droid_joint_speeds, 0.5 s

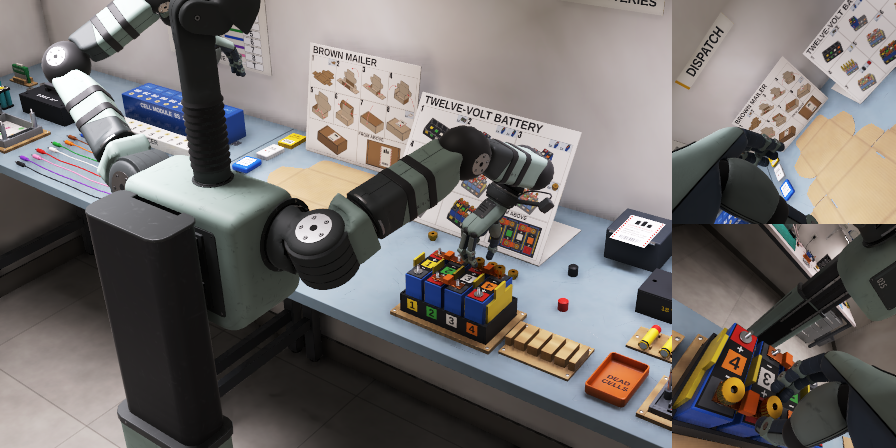R joints 111 16 2 57 -56 -90 -112, 496 -248 128, 0 0 -100, -91 41 0, 25, tips 13 20 105, 20 59 106, 5 58 105, -8 34 55. L joints 170 60 50 103 84 -19 -53, 435 359 401, 0 0 -100, -100 0 0, 81, tips 13 10 103, 18 -89 104, 3 -89 105, -11 -90 102. Torso joints 740. Base. Camera -821 -1018 1087, 66 57 -50, 63 -78 -6

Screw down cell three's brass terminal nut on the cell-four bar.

[-0.09, -0.53, -0.62, -0.19, -0.75, -0.08, -0.68, 0.69, 0.000, 0.000, 0.000, 0.000, 0.000, 0.000, 0.000, 0.000, 0.000, 0.000, 0.000, 0.000, 0.00, -0.01, 0.00, 0.00, 0.00, 0.00, 0.01, 0.00, 0.000, 0.000, 0.000, 0.000, 0.000, 0.000, 0.000, 0.000, 0.000, 0.000, 0.000, 0.000, -0.001, 0.000, 0.000, 0.000]
